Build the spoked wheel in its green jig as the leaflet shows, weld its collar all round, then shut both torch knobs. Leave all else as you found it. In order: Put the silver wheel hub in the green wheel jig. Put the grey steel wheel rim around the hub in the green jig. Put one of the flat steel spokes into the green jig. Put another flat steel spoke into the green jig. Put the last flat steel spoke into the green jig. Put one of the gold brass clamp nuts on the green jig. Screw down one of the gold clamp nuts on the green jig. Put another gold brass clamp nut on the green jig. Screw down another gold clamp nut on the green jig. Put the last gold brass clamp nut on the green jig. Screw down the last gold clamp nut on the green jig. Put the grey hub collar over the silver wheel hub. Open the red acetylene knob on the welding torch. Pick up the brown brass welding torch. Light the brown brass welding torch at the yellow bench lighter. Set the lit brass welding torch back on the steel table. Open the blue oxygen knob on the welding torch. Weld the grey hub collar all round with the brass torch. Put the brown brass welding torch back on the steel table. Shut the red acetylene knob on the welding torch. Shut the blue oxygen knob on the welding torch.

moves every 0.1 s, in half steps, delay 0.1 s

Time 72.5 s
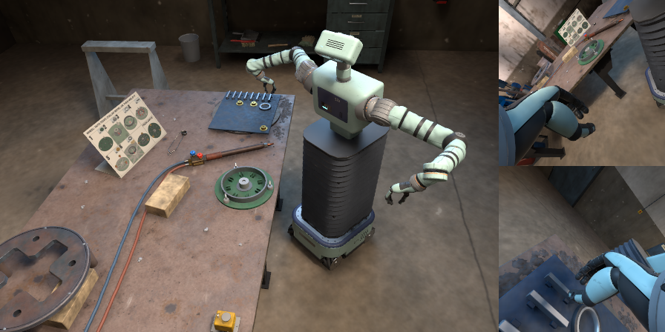C543 R513826775500600500597500477019t513523604i517556605m504555605e553758759 L625785495500600500598500479019t513476604i518444606m503445605e691756543

R500538500500500500500t500505500i500495500m500496500
R500530500
R500518500i500494500m500496500
Rt500504500i500494500m500496500
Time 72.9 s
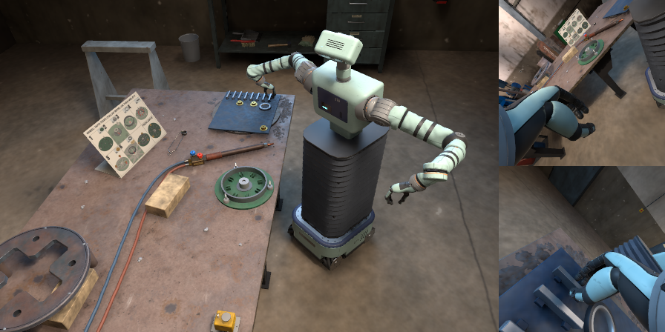C543 R513834775501600500597500477011t513528604i517551606m504552605e553764757 L625785496500600500598500479019t513476604i518444606m503445605e691756543

Rt500504500m500496500
R500498500t500501500i500499499m499500500
Rt501506498i500495498m500499499
Rt501514494i500490495m500497498
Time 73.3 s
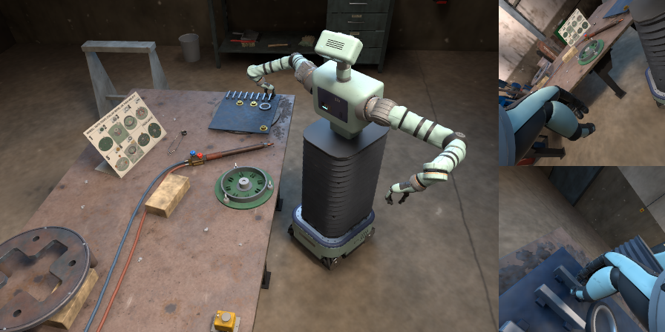C543 R513834775500600500597500477007t513530604i517548605m503550605e553765757 L625785495500600500598500479019t513476604i518444606m503445605e691756543

Rt502519492i499487495m501495498
Rt502519492i499486494m500494498
R500490500t502520491i499485493m500494497
R500474500i499484493m500493497
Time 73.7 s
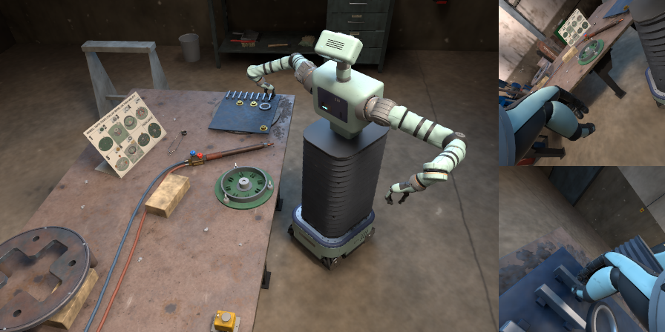C543 R513833775500600500597500477003t513532603i518547605m503548604e553764757 L625785496500600500598500479019t513476604i518444606m503445605e691756543

R500462500
R500458500t502519492i499485494m500495498
R500460500
R500466500t502517493i502486494
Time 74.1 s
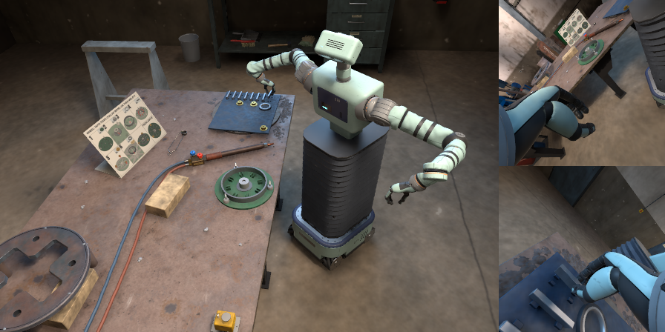C543 R513825775500600501597500478003t513532604i520546605m503548604e553757759 L625785496500600500598500479019t513476604i518444606m503445605e691756543

R501476498t502516494i497489495
Rt502514494i496491496m501495498
R500494500t503513495i498492497
Rt503512495m501496498
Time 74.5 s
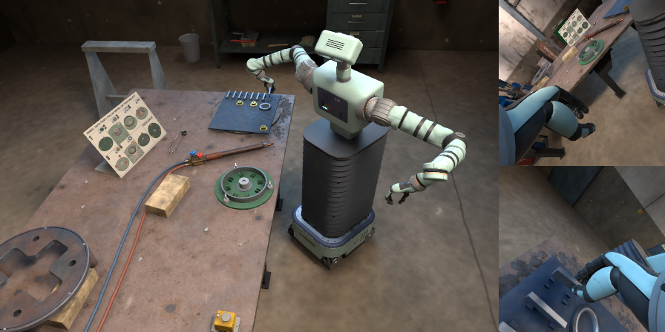C543 R513822774500600501597500477003t512531604i518546605m504549605e554754759 L625785496500600500598500479019t513476604i518444606m503445605e691756543

hold
R491490492500502500500
R477478477500504500500t502513495i498490496
R459476457501508498500t502515494i498489495
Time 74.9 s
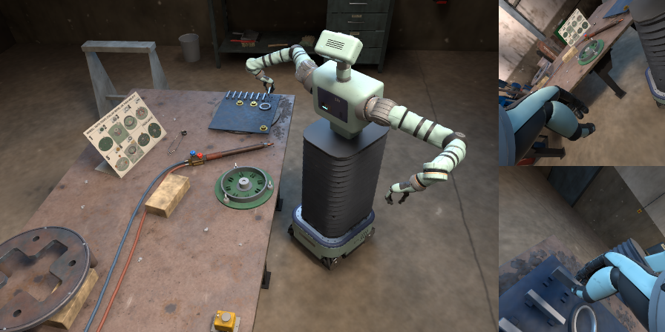C543 R509820771500600501597500475003t513531604i518547605m504548604e552752759 L625784496500600500598500479019t513476604i518444606m503445605e691756543

R441484438499512497500m500495498
R429492427499516497500t503516494i499488495
R425496422499518497500
R423496421499518497500t503517494
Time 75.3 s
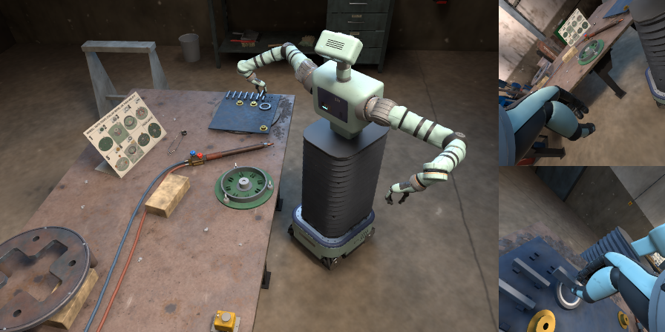C543 R495819757503600501594498465003t513532604i517547605m504548604e537748757 L625785495500600500598499479019t513476604i518444606m503445605e691756543

R423496421501518498500t503516494
R425496422501518498500
R423496421499518497500t502514495i500489496e428512463
R423496421499518497500t502513495m500496498e436530459
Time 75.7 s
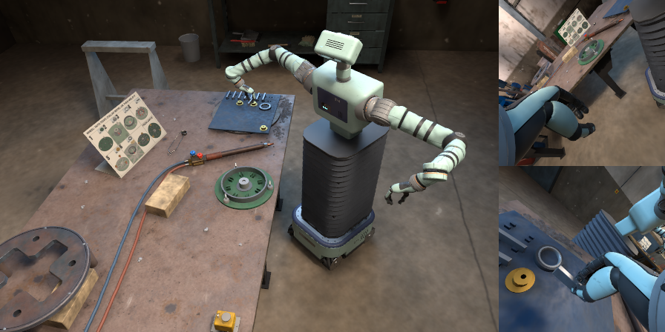C543 R476819737506600501587495451003t513532604i518547605m504548604e520749749 L624785495500600500598499479019t513476604i518444606m503445605e691756543

R426496421500518500500i500490496e451562462
R432496415500518500500t502512495e454582457
R439496408501518498500t502511496i499491496e453562451
R450496403501518498500m500497498
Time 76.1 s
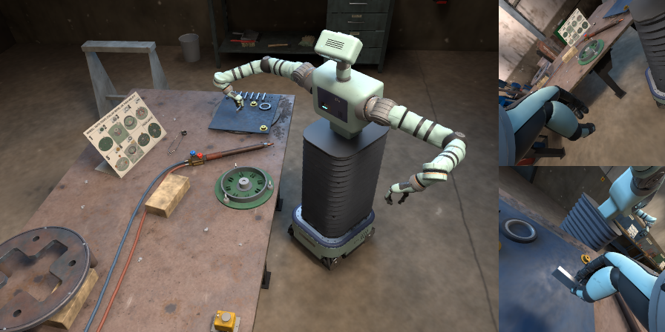C543 R463819721508600501581494441003t513531604i519546605m504548604e508762739 L624785496501600500598499479019t513476604i518444606m503445605e691756543

R463496398501518498500t502512496
R473496394501518498500t502514495m500496498
R482496391500518500500t502515494i498490496
R487496392500518500500
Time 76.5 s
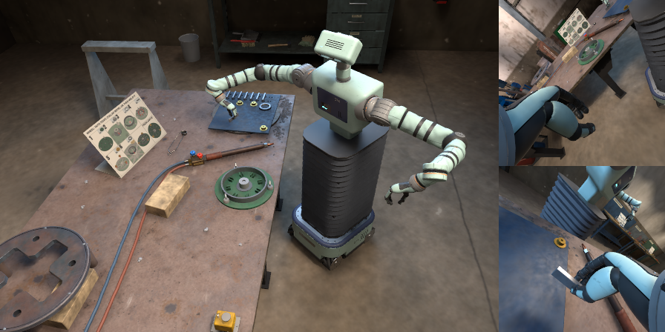C543 R456819697510599502572494431003t513531604i518546605m504548604e501767730 L624785495501600500598499479019t513476604i518444606m503445605e691756543

R488498393501518498500t503515494
R488498390501518498500i499489495
R488496390501518498500m500495498
R489496391501516498500
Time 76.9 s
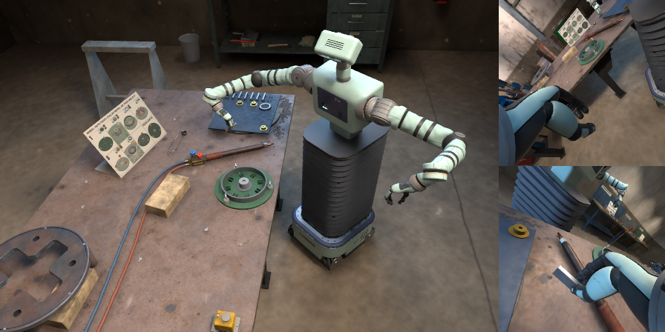C543 R453819673513599503562494422003t513532604i517547605m503548604e495772720 L624785495501600500598499479019t513476604i518444606m503445605e691756543

R489496391500516500500t502515494i500488495
R497496391500518500500
R508496392501518498500
R522496394501518498500e493528449
